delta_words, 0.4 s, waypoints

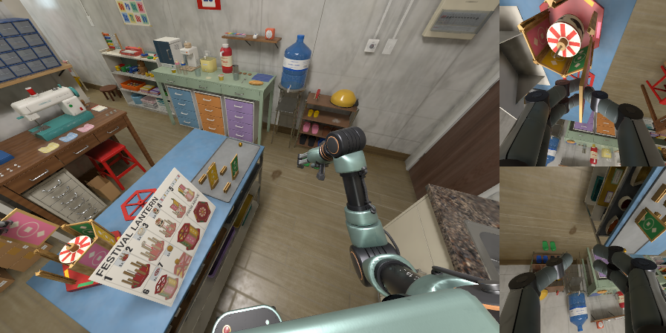R 229 485 468, -7 87 49, -99 -13 8, 26, tips 0 -22 146, 12 21 146, -12 21 147. L -723 485 218, 24 91 35, -94 12 32, 0, tips 0 8 145, 12 -7 147, -12 -7 146. Base. Camera 804, 0 73 69, 100 0 0

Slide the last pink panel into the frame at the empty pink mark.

R right 0 open 1t500500500i500500500m500500500 L right 2 down 93 away 10 tipnear 4 tipleft 1t500472482i500525486m500524486 B500500500
